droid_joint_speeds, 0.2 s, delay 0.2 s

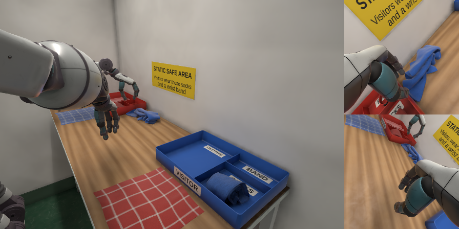R joints 71 71 -94 125 57 -36 14, 481 -215 127, 1 0 -100, 65 76 1, 39, tips 22 28 153, 30 87 154, 6 88 154. L joints 36 23 -17 90 36 -71 -7, 769 221 130, 5 -3 -100, -92 39 -6, 39, tips 21 -28 153, 30 -88 155, 6 -88 154. Torso joints 570. Base. Camera 282 -935 477, 55 75 -36, 81 -59 1

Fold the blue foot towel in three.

[-0.03, 0.08, -0.01, 0.02, -0.01, 0.05, -0.03, 0.67, 0.000, 0.000, 0.000, 0.000, 0.000, 0.000, 0.000, 0.000, 0.000, -0.11, -0.13, 0.02, -0.07, -0.40, 0.19, 0.34, 0.67, 0.000, 0.000, 0.000, 0.000, 0.000, 0.000, 0.000, 0.000, 0.000, 0.000, 0.000, 0.000, 0.00]
